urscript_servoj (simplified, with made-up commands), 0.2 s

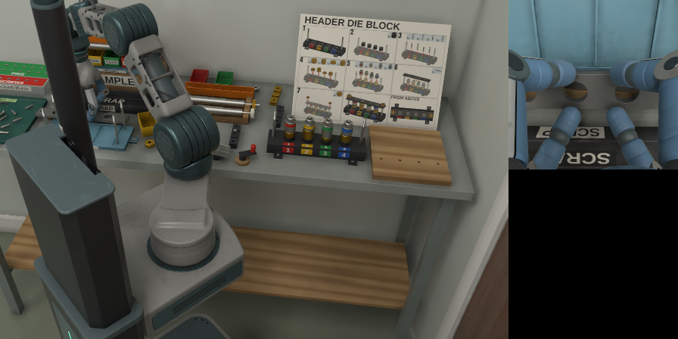R joints -50 -40 40 74 -12 69 12, 131 582 42, -7 -6 -100, 1 100 -6, 48, tips 0 -35 155, 34 0 156, 0 32 156, -31 0 155. Torso joints 545. Base. Camera -379 -703 963, 51 56 -65, 76 -65 3
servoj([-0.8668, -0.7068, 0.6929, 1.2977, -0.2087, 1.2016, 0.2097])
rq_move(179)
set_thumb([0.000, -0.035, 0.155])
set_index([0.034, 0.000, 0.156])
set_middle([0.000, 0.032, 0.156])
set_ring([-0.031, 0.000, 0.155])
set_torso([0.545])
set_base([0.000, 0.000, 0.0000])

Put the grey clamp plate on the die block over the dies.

servoj([-0.8630, -0.7066, 0.6951, 1.3054, -0.2225, 1.1902, 0.2128])
rq_move(203)
set_thumb([0.000, -0.018, 0.148])
set_index([0.003, 0.000, 0.140])
set_middle([0.000, 0.001, 0.140])
set_ring([-0.001, 0.000, 0.140])
set_base([0.000, 0.000, -0.0001])
